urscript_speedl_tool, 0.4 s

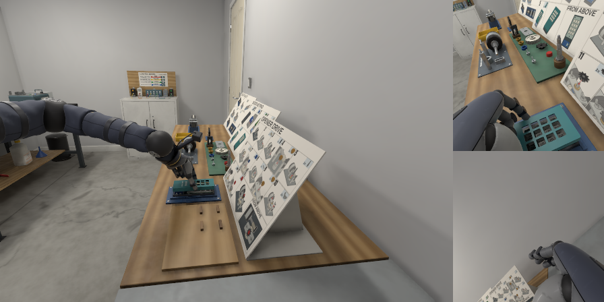R -201 62 -64, 13 -6 99, 99 -4 -13, 96, tips 15 -12 123, 21 106 124, 4 106 125, -13 107 122, -28 104 102. L -103 362 683, 39 92 3, 13 -2 -99, 34, tips 15 -13 124, 15 -80 125, 6 -45 63, -10 -43 56, -22 -42 51. Camera 409, 1 34 94, 100 -2 0

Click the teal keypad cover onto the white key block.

speedl(in_tool([0.000, 0.000, 0.000, 0.00, 0.00, 0.00]), a=5) # right
rq_move(0) # right
set_thumb([0.000, 0.000, 0.000]) # right
set_index([0.000, 0.000, 0.000]) # right
set_middle([0.000, 0.000, 0.000]) # right
set_ring([0.000, 0.000, 0.000]) # right
set_little([0.000, 0.000, 0.000]) # right
speedl(in_tool([-0.007, 0.000, 0.020, 0.02, -0.04, 0.01]), a=5) # left
rq_move(206) # left
set_thumb([0.000, 0.000, 0.000]) # left
set_index([0.000, 0.000, 0.000]) # left
set_middle([0.000, 0.000, 0.000]) # left
set_ring([0.000, 0.000, 0.000]) # left
set_little([0.000, 0.000, 0.000]) # left
